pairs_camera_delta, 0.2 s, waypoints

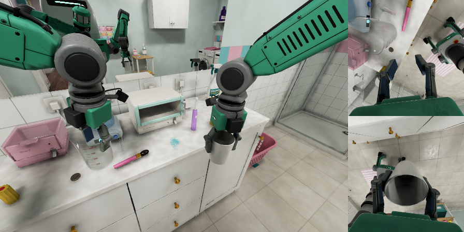R 141 95 424, 0 85 52, 99 -7 12, 66. L -209 69 376, -21 78 59, 88 41 -23, 45. Base. Head -8 31. Camera 559, 0 -85 -52

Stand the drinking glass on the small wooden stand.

R: position x=-2 y=-1 z=-1 rotation rx=+0.0 ry=-0.1 rz=-0.1 grip=-10 | L: position x=-2 y=+1 z=+0 rotation rx=+0.2 ry=+0.0 rz=+0.1 | base forward=+5 left=-18 turn_left=-1.9
